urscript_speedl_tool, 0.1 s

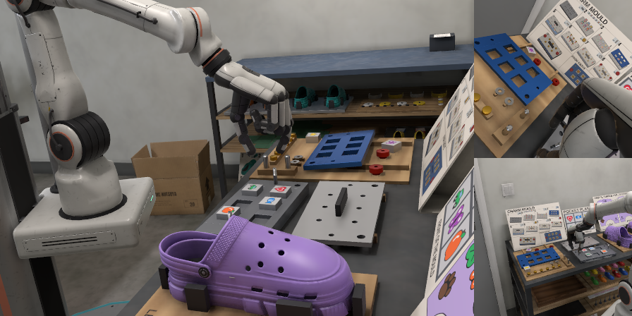R 24 329 1051, -1 100 -2, 99 1 -11, 24, tips 21 35 176, 22 98 178, 9 62 105, -14 57 93, -31 56 84. Base. Camera 1224, -4 31 95, 99 11 0

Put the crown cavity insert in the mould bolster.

speedl(in_tool([0.204, 0.116, -0.002, -0.04, -0.01, -1.06]), a=5)
rq_move(210)
set_thumb([0.000, 0.000, 0.000])
set_index([0.000, 0.000, 0.000])
set_middle([0.000, 0.000, 0.000])
set_ring([0.000, 0.000, 0.000])
set_little([0.000, 0.000, 0.000])
set_base([0.000, 0.000, 0.00])
